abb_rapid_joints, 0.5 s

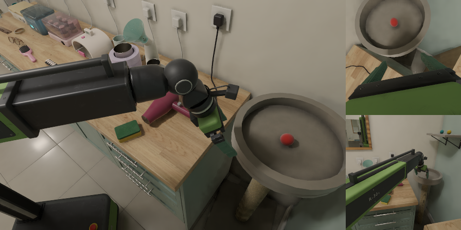R joints -5 181 -4 -62 8, 868 55 1032, 47 -2 -88, -4 -100 0, 110. Torso joints 759. Camera 722 -274 1538, 0 64 -76, 99 -10 -8
MoveAbsJ [-4.9,180.8,-3.8,-62.3,8.0], vmax, fine, tool0;
g_MoveTo 109.7;
Set_torso [758.6];

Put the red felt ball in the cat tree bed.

Stop;
